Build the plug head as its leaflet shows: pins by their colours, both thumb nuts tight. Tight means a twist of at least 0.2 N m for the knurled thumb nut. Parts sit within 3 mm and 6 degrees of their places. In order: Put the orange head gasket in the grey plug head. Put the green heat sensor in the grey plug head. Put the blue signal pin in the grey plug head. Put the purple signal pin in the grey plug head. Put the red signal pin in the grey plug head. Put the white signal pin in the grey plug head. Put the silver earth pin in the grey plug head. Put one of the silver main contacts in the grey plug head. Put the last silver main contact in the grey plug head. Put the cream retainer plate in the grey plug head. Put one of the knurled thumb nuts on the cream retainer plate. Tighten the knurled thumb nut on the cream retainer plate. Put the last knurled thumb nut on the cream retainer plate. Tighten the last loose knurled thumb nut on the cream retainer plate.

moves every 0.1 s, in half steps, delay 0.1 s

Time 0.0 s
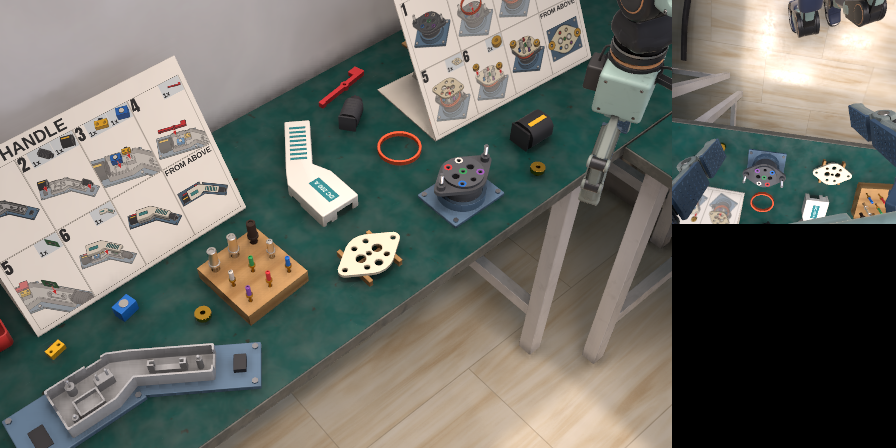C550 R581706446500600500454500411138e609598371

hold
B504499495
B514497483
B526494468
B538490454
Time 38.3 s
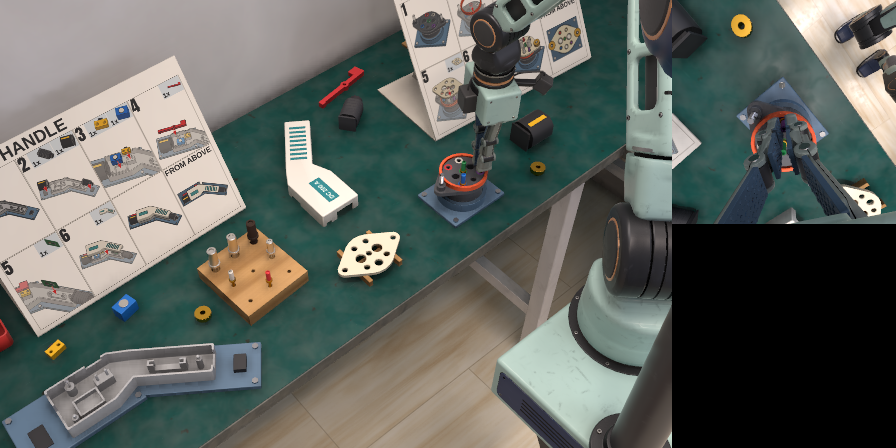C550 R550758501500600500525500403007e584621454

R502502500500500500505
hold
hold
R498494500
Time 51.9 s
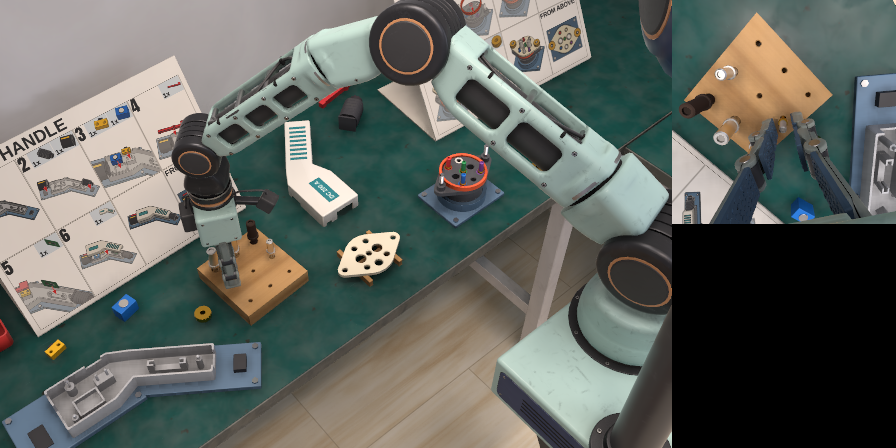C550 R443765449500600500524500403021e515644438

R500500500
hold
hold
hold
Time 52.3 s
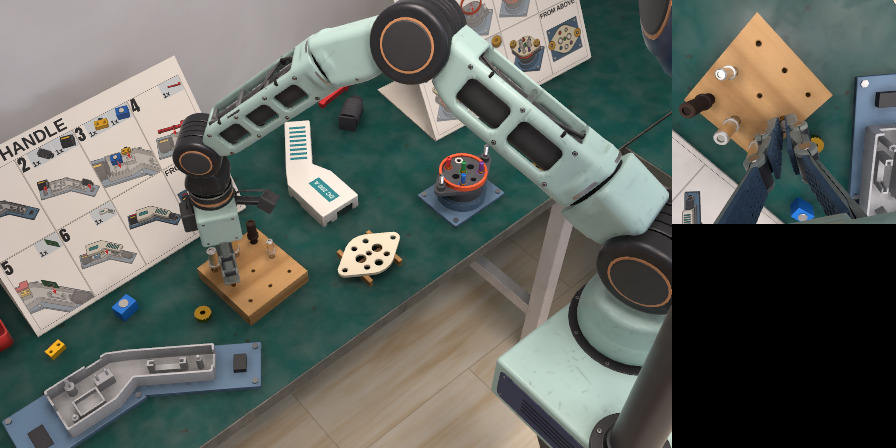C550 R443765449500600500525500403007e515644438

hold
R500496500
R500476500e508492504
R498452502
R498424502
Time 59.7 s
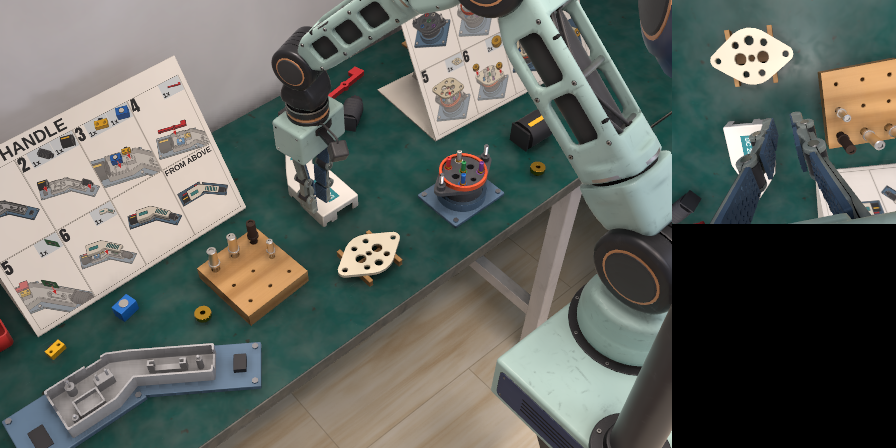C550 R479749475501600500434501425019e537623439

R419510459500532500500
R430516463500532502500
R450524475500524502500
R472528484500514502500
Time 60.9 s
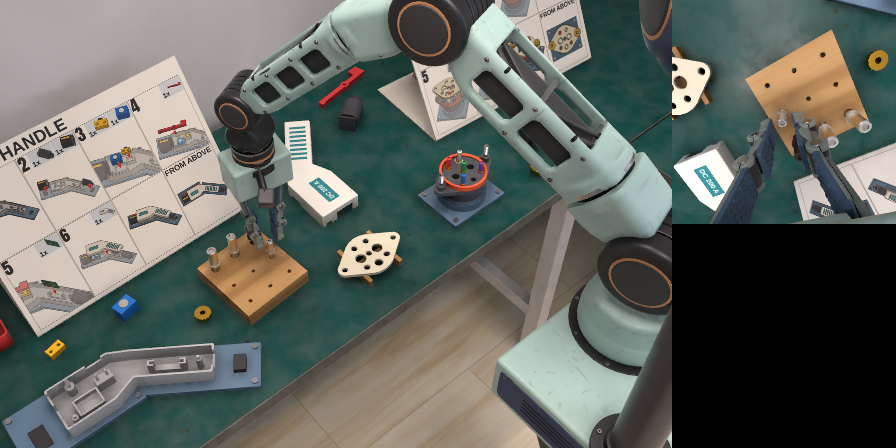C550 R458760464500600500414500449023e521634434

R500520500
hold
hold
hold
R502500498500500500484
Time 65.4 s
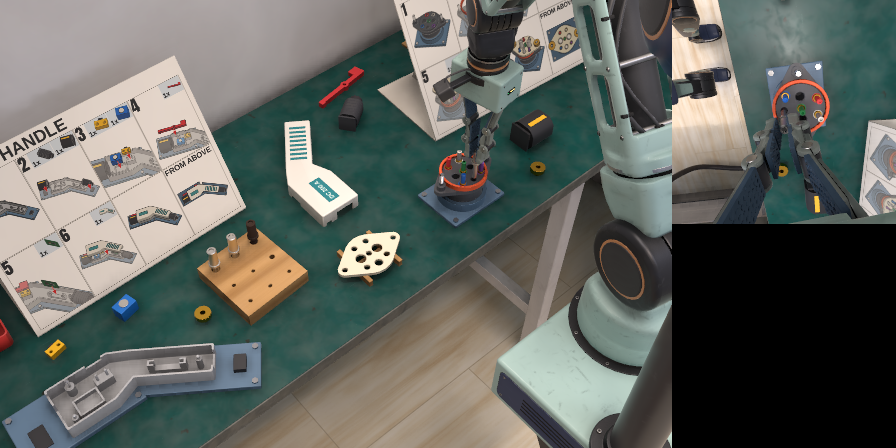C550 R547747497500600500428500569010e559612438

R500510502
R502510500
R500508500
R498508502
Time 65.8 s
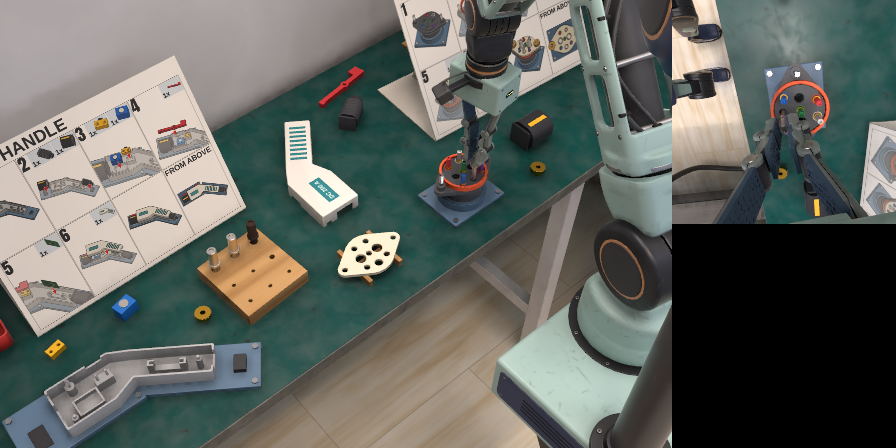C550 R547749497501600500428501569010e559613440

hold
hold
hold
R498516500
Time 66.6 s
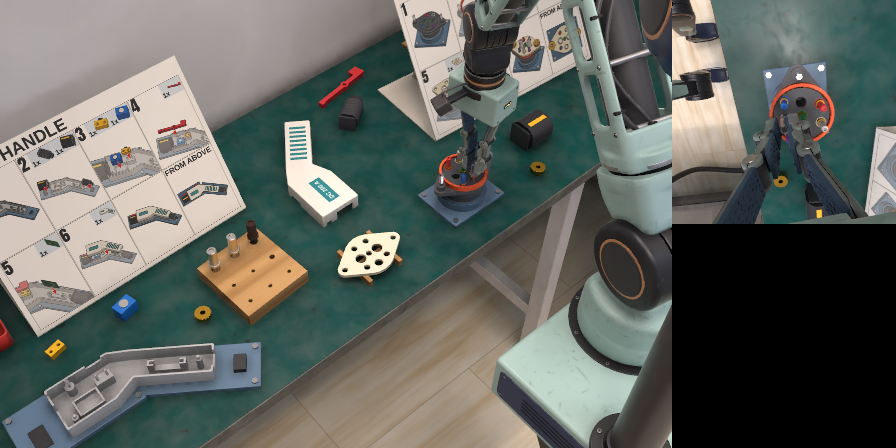C550 R547755497501600500428501569010e557616443

R498506502500500500514
R498504502500500500505
hold
R500500500
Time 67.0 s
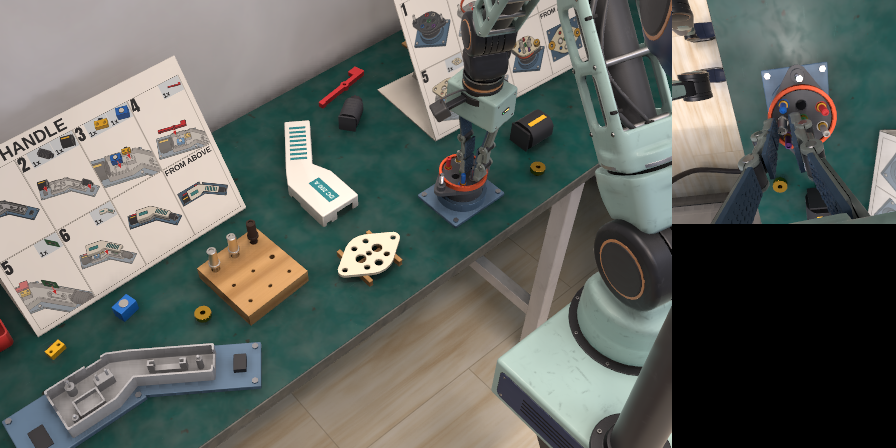C550 R547758497501600499428501569016e556617445

R500496500
R500472500
R494452498
R462454486500502502500
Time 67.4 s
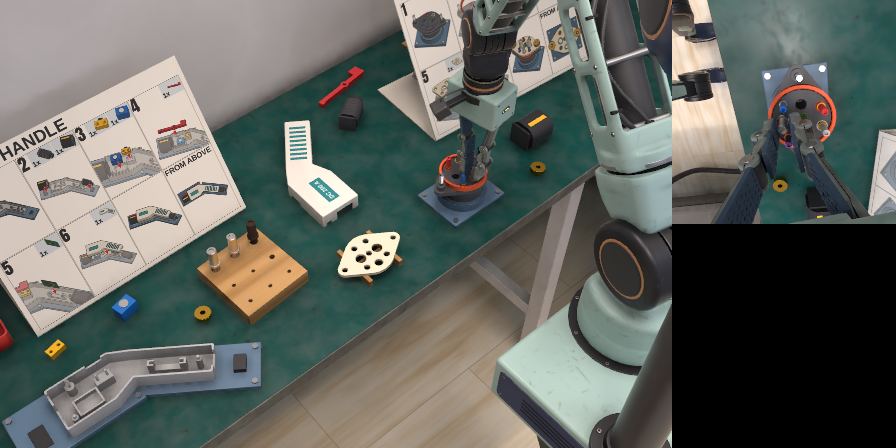C550 R547757497501600499428501569016e557616444

R428472475500504500505
R406488467
R400496463500504500503
R398502461
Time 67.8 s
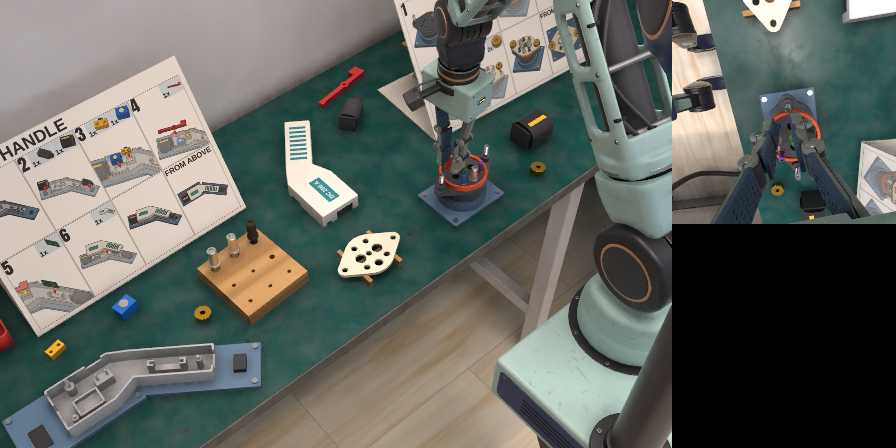C550 R533748493501600500429501570021e552613436

R396502463500504500500
R396502463500504500500e458512485
R400500465500504502503
R404500467500504502500
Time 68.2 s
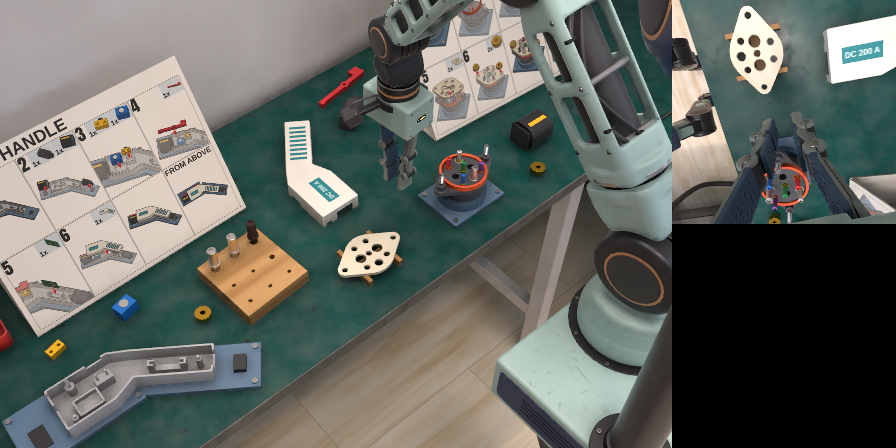C550 R511749484501600500431501573019e542615432

R404502467500504500503
R404502467500504500500
R404500465500504502500
R404498465500504502500
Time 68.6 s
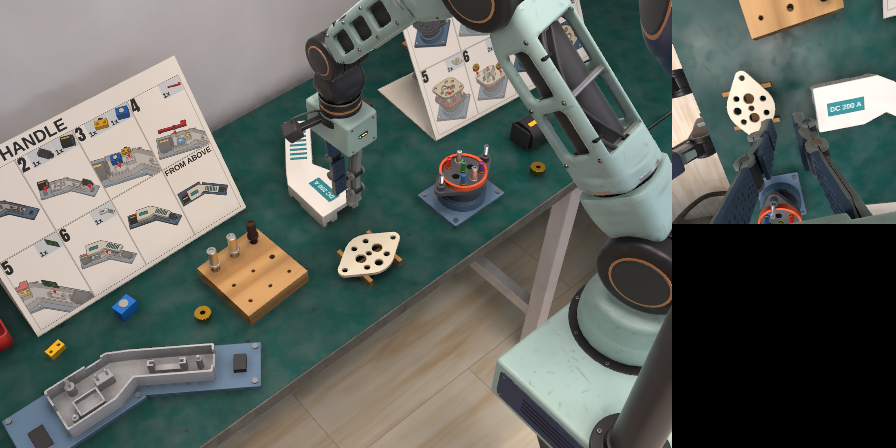C550 R492749478501600500433501575023e532620428

R404498465500504502500
R398502465500504502500
R398504467500504500504
R400504465500504500500
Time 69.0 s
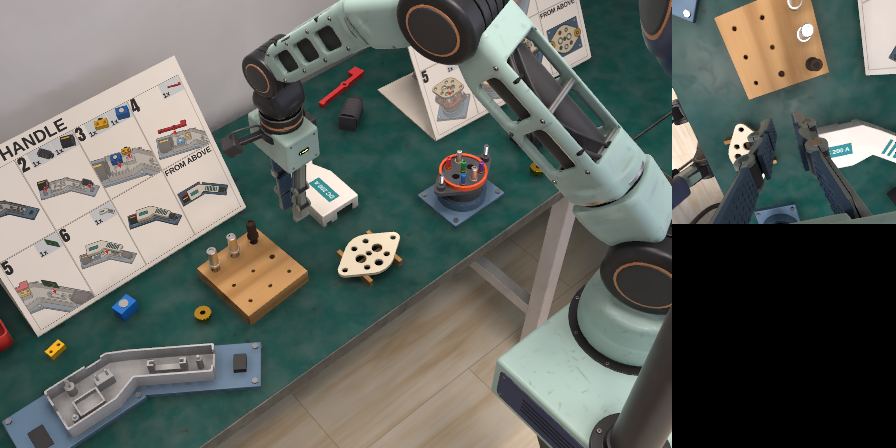C550 R467749469501600500436501577023e521626424

R402504463500504502505
R404510463
R410518465500504502500
R434528475
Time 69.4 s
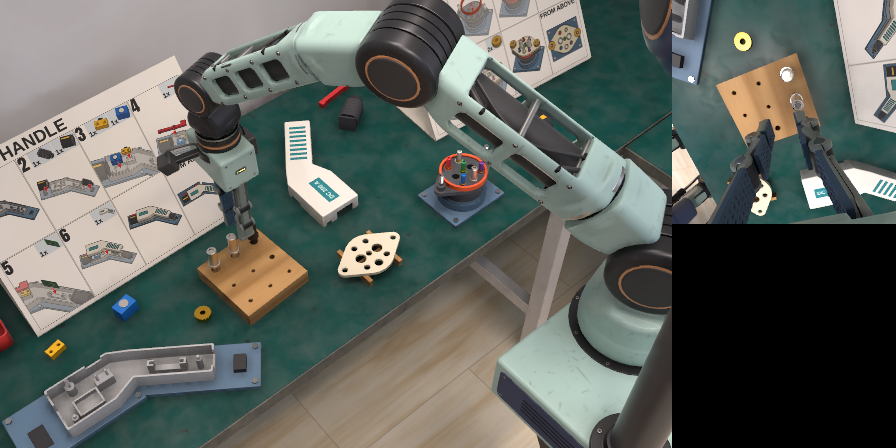C550 R448749462501600500438501579028e510638420

R462532488
R484520498
hold
R500500500
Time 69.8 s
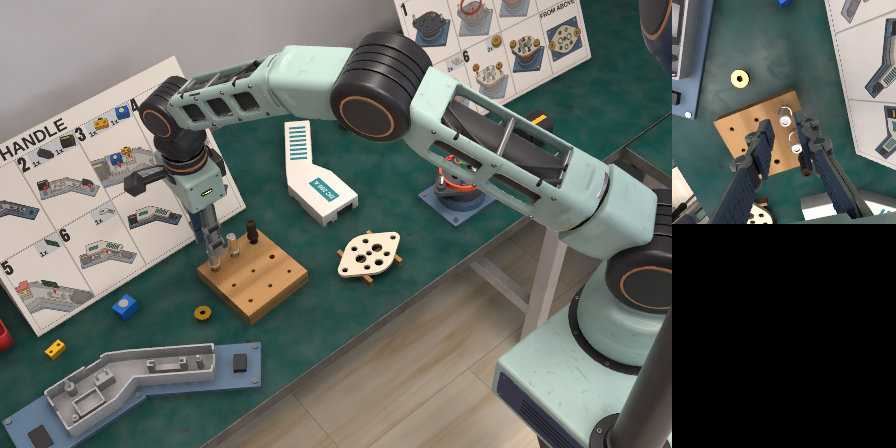C550 R436755458501600500439501580028e504647420

hold
R502504500
R502518502
R502532502
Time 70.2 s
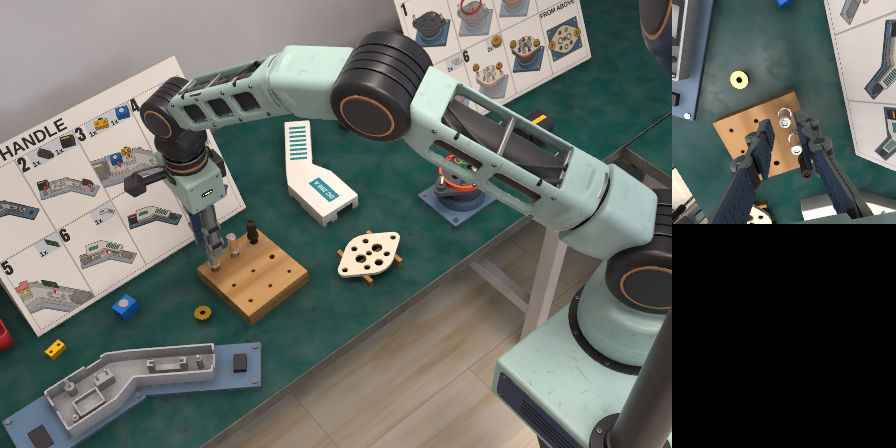C550 R436756458501600500439500580028e504647420

R500526502
hold
hold
R500500500500500500482
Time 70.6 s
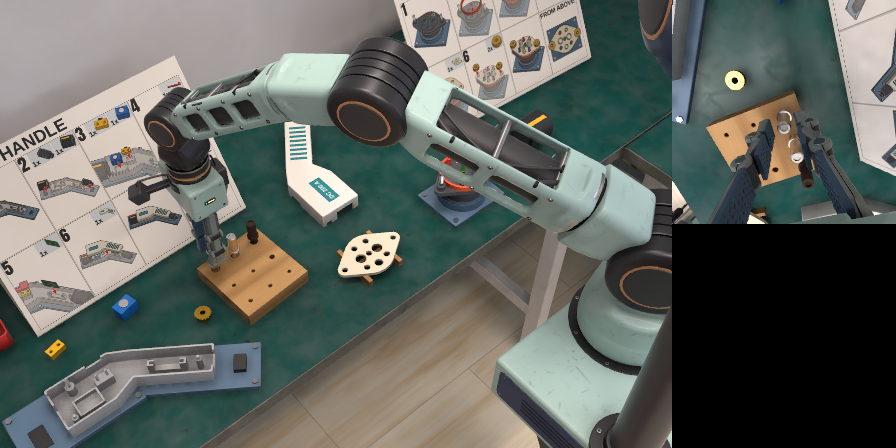C550 R436760458500600500439500579028e503649420

R500500500
hold
hold
hold
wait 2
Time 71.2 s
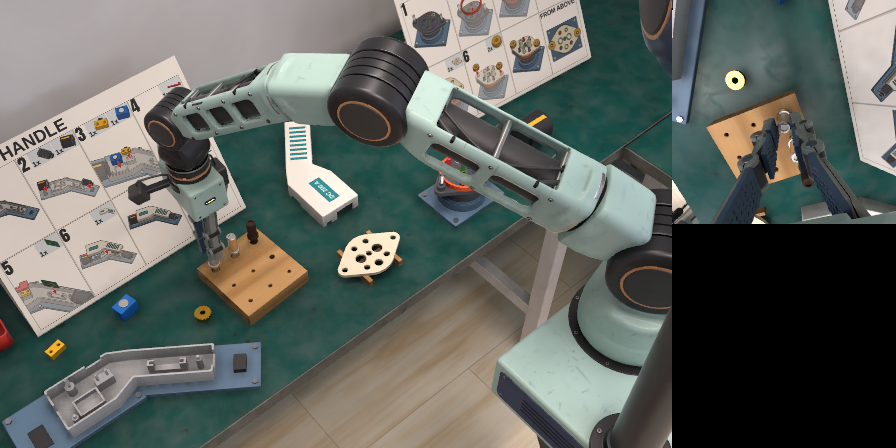C550 R436760458501600500439500579016e503649420

hold
R500500500500500500494
hold
R500496500
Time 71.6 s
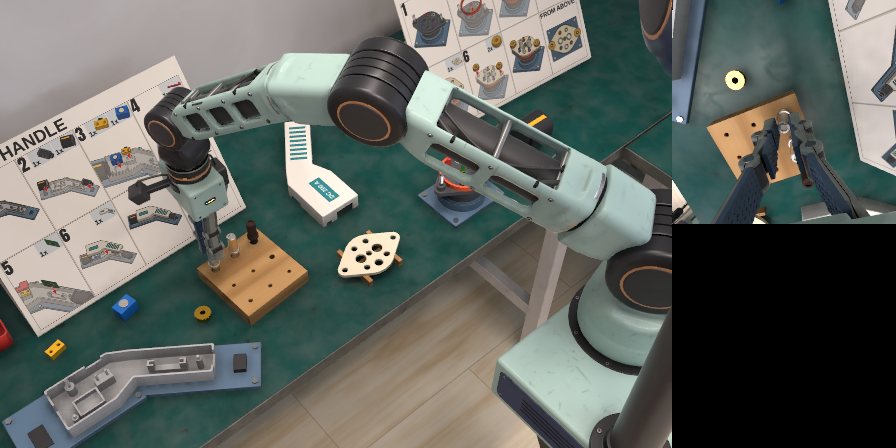C550 R436760458501600500439501579015e503649420

R500478500
R502452500
R504424502
R508406504
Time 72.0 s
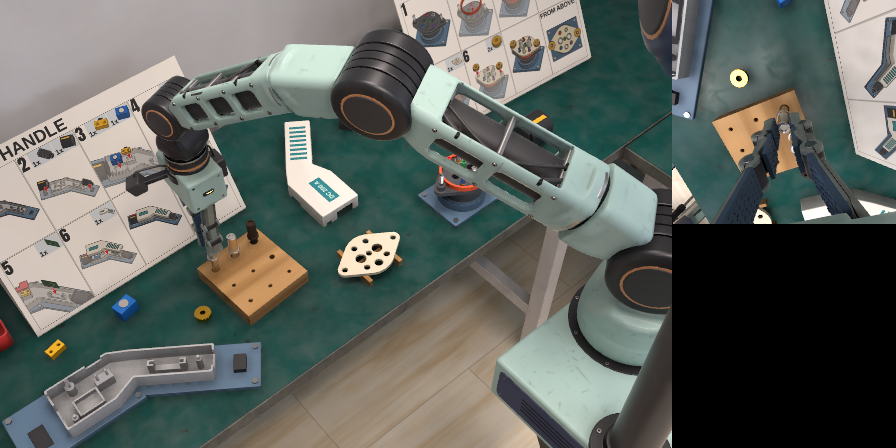C550 R436753458500600500439500580015e505646420

R532410514500502500500
R560428525500504500500
R584456535
R596480537498504498500
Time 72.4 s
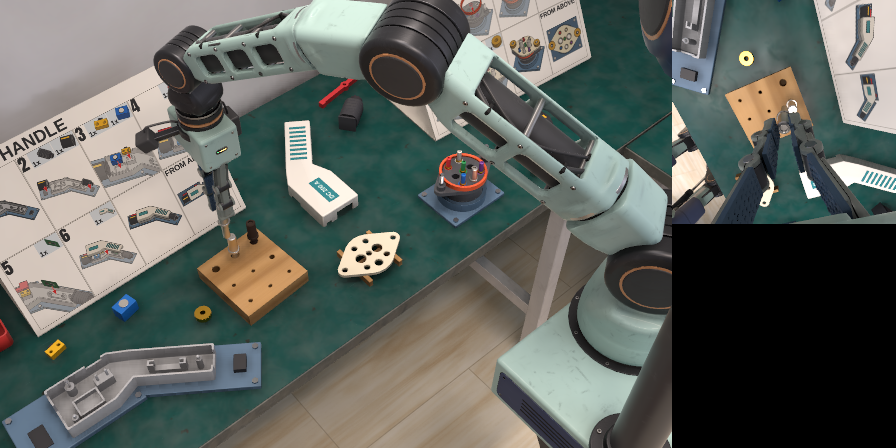C550 R445736462499600500441499580015e513633418

R600494539
R598496539500504498500
R596496539500506498500
R596498539
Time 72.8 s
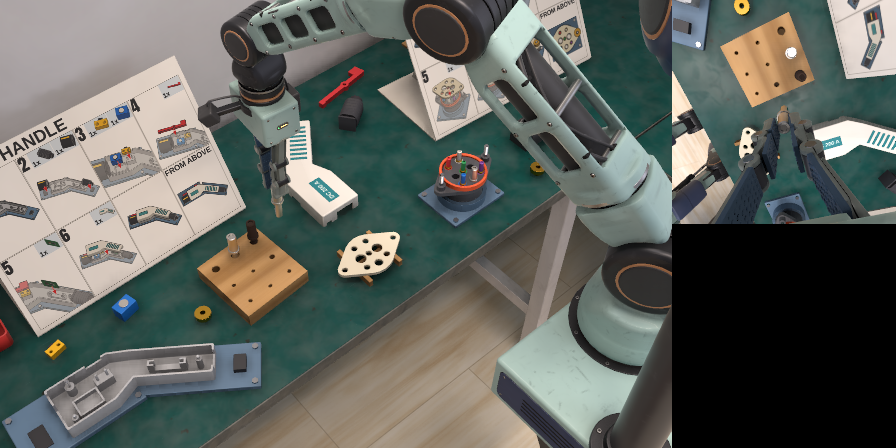C550 R467734471500600500443500582015e524622420

R598500539500504498500
R600502539500504498500
R600500537500504500500
R601500541500506500500
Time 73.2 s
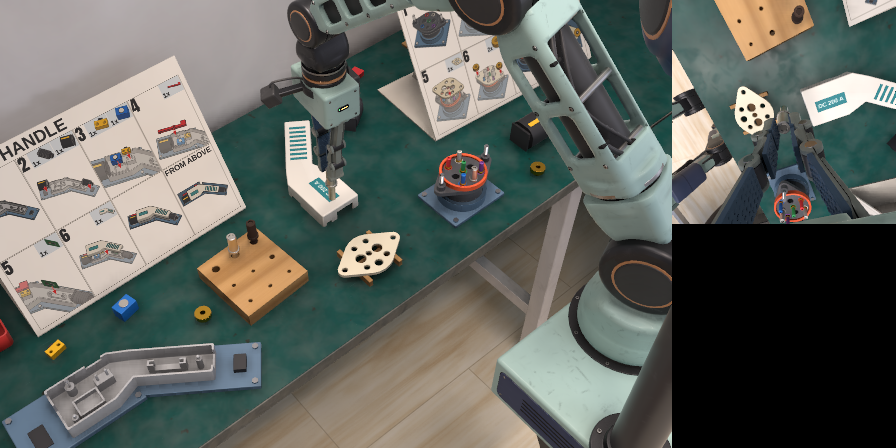C550 R489735479500600500446500584015e534615423

R603498541
R603498541500504498500
R598498539500504498500
R598500537500504498500
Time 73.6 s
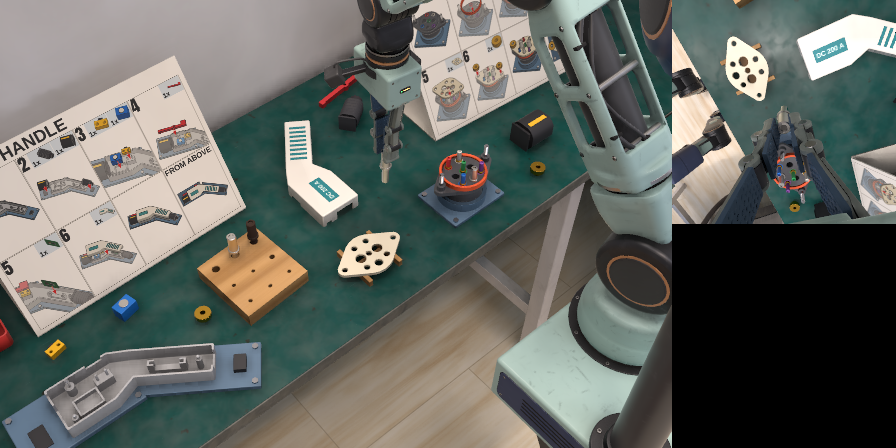C550 R511735488500600500449500586015e544611426

R598500537500506498500
R596500539500506500500
R586512535
R570528529500502498500e522508532
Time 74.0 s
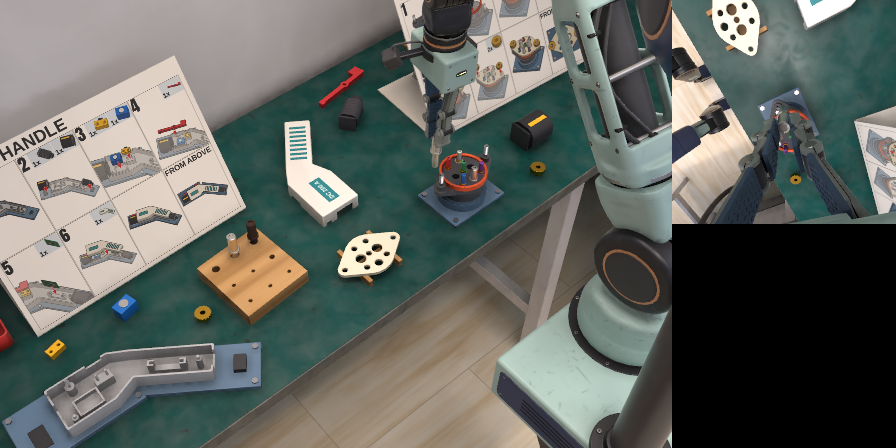C550 R532735496499600500452500588015e551610430

R542540517e508514532
R514542506
R500526498
R498508498
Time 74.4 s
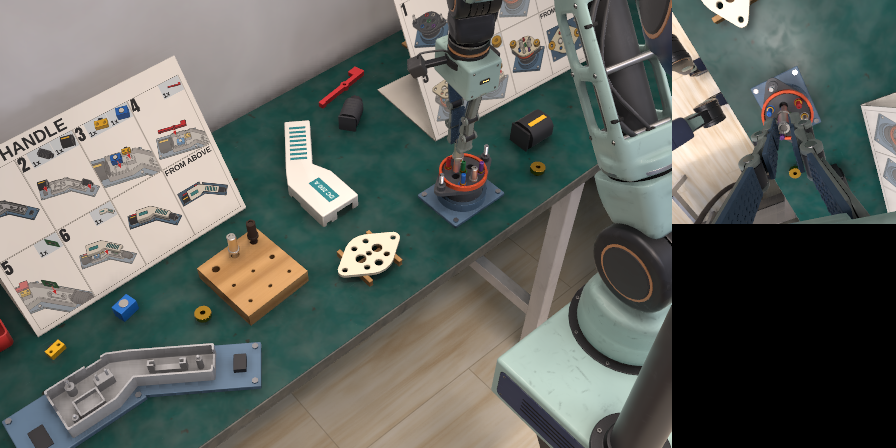C550 R540743499501600499453501588015e554612436

hold
hold
hold
R500502498
R498504498
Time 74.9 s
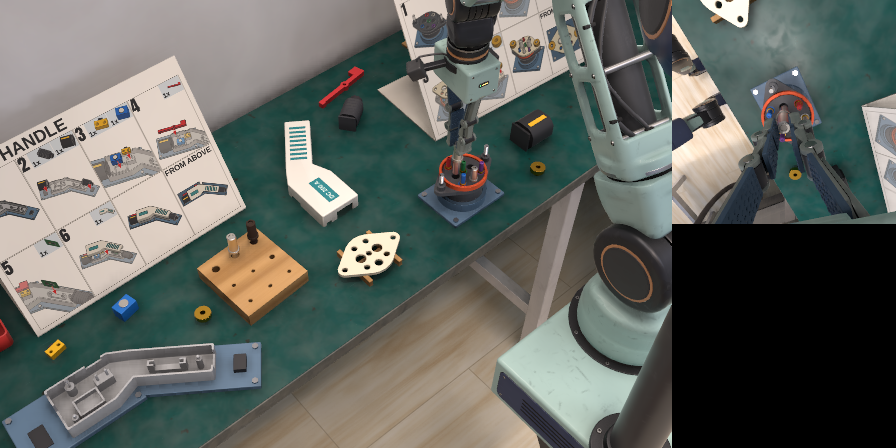C550 R540744499501600500453501588015e553613437

R498506498
R498506500
R500508500
R500510500
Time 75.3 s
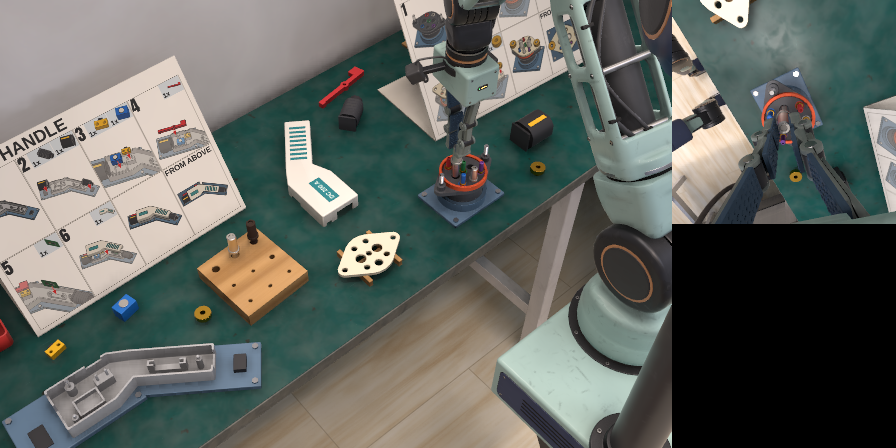C550 R540745499501600500453501588015e553613437

R500510498
R500508498
hold
R500500500
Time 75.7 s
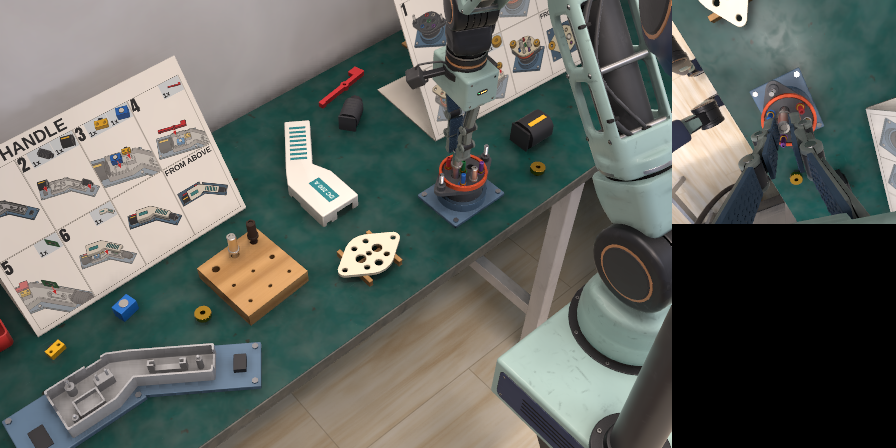C550 R540747499501600500453501588015e552614438

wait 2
R500514500
R500530500
R500534500
R502530500
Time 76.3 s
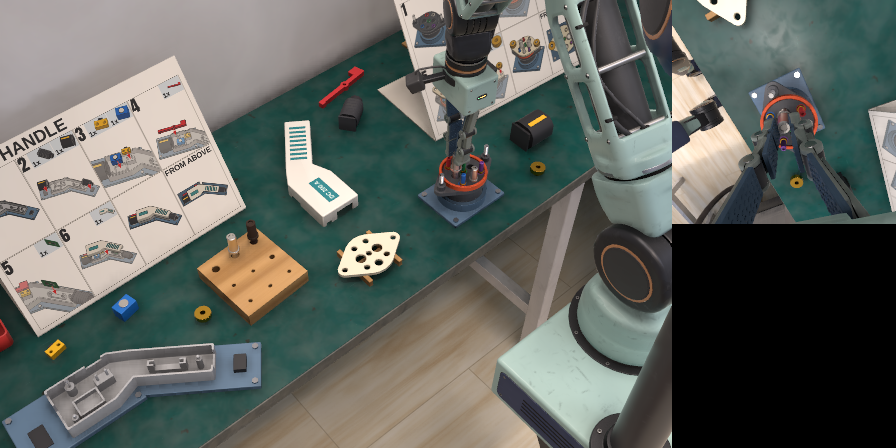C550 R540750499501600500453501588015e551616440

R502516500
R500506500500500502514
R500502498500500502505
hold
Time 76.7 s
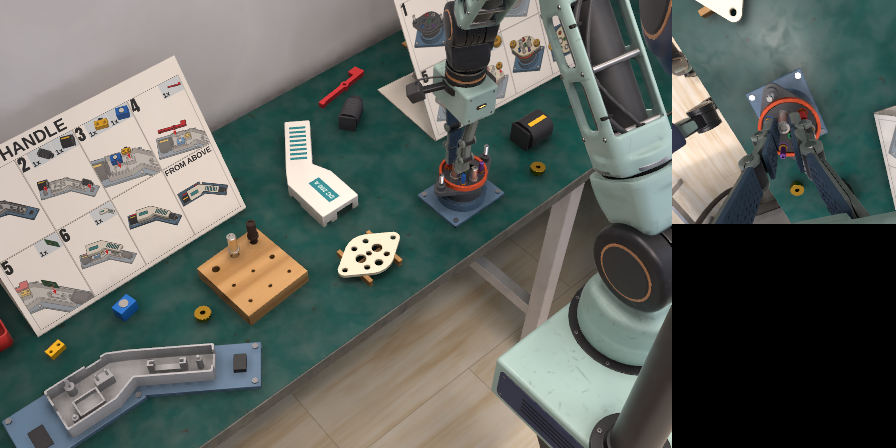C550 R540754499500600500452500588017e551618442

hold
hold
hold
R498496500
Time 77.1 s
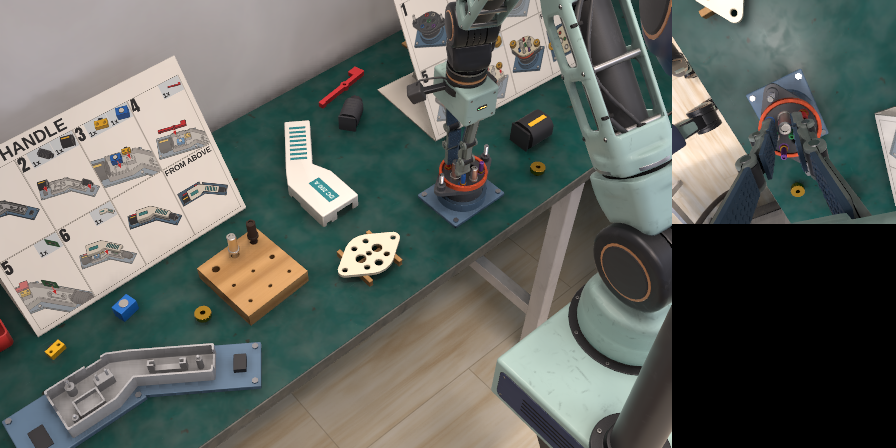C550 R540755499500600500453500588020e551617442

R490478496
R476460490500500500504
R444466479500498498500
R414484469500494498500
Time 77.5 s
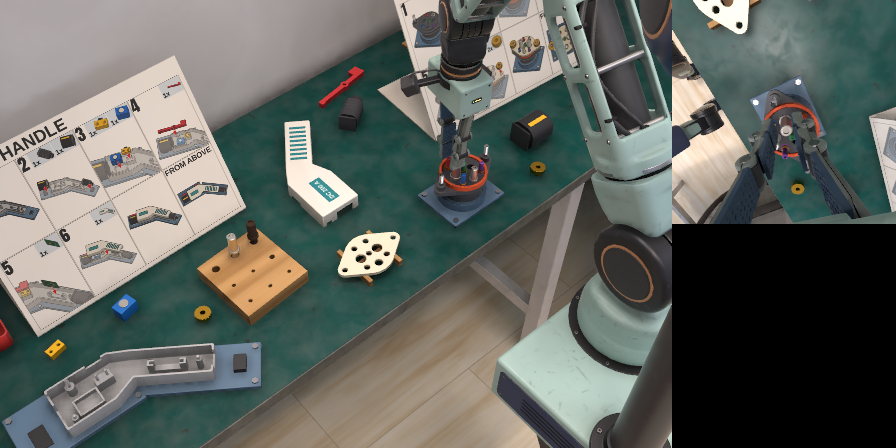C550 R536749497500600500452500588023e551615439

R400496465500494500500
R400500463500494500500
R400502463500494500500
R396504463500494500500
